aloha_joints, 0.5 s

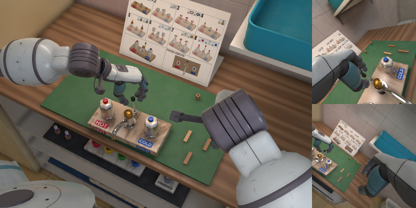R joints 147 45 -73 119 91 -85 49, 620 -53 366, 1 0 -100, 88 47 0, 42, tips 21 27 153, 30 89 155, 5 90 155. L joints 106 82 -59 131 74 -68 40, 624 319 133, 1 -6 -100, -98 21 -3, 30, tips 21 -33 153, 33 -83 155, 9 -84 155. Torso joints 278. Base. Camera 237 -276 1043, 38 46 -80, 76 -65 -1
[1.858, 1.426, -1.035, 2.284, 1.288, -1.184, 0.696, 0.25, 0.021, -0.033, 0.153, 0.033, -0.083, 0.155, 0.009, -0.084, 0.155, 2.574, 0.789, -1.277, 2.075, 1.587, -1.491, 0.853, 0.35, 0.021, 0.027, 0.153, 0.030, 0.089, 0.155, 0.005, 0.090, 0.155, 0.278, 0.000, 0.000, 0.000]

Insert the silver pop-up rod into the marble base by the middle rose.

[1.880, 1.417, -1.009, 2.276, 1.321, -1.220, 0.687, 0.26, 0.021, -0.033, 0.153, 0.033, -0.084, 0.155, 0.009, -0.084, 0.154, 2.574, 0.789, -1.277, 2.075, 1.587, -1.491, 0.853, 0.35, 0.022, 0.027, 0.153, 0.030, 0.089, 0.155, 0.005, 0.090, 0.155, 0.278, 0.000, 0.000, 0.000]
